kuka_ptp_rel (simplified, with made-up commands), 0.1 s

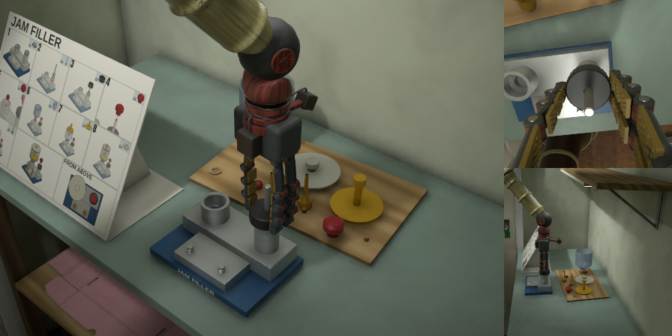R joints 5 41 34 62 0 43 163, 722 -63 135, 0 0 -100, 20 -98 0, 54. Torso joints 408. Camera 282 -686 810, 44 66 -62, 83 -55 0

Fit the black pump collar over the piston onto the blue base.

PTP_REL {A1 0.01, A2 -0.07, A3 0.02, A4 0.08, A5 0.00, A6 -0.05, A7 -0.01}
GRIP(66.0)
